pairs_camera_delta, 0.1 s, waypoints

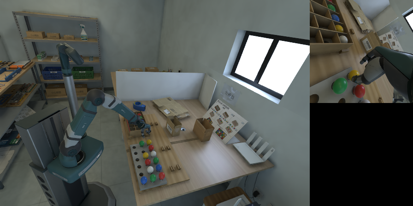R -72 270 1263, 2 91 42, 68 -32 66, 31, tips 15 15 125, 15 78 126, 6 43 74. Base. Camera 1761, 10 -86 -51

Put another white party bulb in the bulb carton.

position x=+11 y=+30 z=-48 rotation rx=+0.6 ry=+6.4 rz=+5.1 grip=+1 thumb thumb_x=+0 thumb_y=+0 thumb_z=+0 index index_x=+0 index_y=+0 index_z=+0 middle middle_x=+0 middle_y=+0 middle_z=+0 | base forward=+0 left=+0 turn_left=+0.0
